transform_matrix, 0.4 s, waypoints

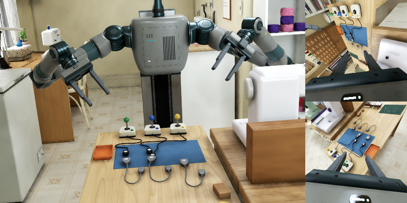R 623 -292 197, 41 58 -70, 47 -79 -39, 75. L 639 205 268, 49 -61 -62, 8 74 -66, 60. Camera 2078 -112 587, -96 2 -28, 4 100 -6
right matrix: 0.781 0.468 0.414 0.623 0.167 -0.794 0.584 -0.292 0.602 -0.387 -0.699 0.197; gripper: 0.075
left matrix: -0.869 0.078 0.489 0.639 -0.277 0.743 -0.609 0.205 -0.411 -0.664 -0.624 0.268; gripper: 0.060

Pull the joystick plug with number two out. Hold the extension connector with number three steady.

right matrix: 0.894 0.308 0.327 0.646 0.086 -0.832 0.548 -0.247 0.441 -0.462 -0.770 0.182; gripper: 0.062
left matrix: -0.483 0.727 0.489 0.649 0.544 0.686 -0.482 0.145 -0.686 0.033 -0.727 0.247; gripper: 0.040
